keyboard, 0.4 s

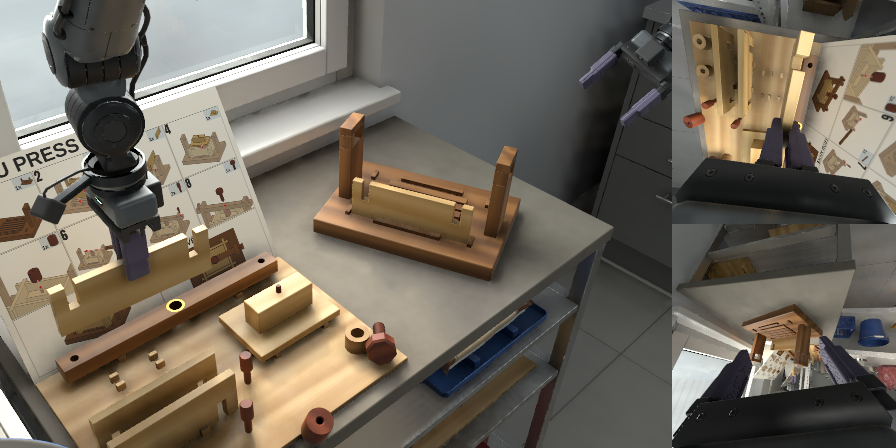R 490 557 1122, -72 66 -23, 52 29 -80, 94. L -244 565 665, -1 100 1, -63 -2 77, 11. Base. Camera 756, 1 60 80, 100 -2 0

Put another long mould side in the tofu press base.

L> d65 r24 w61 e10 j1 x11
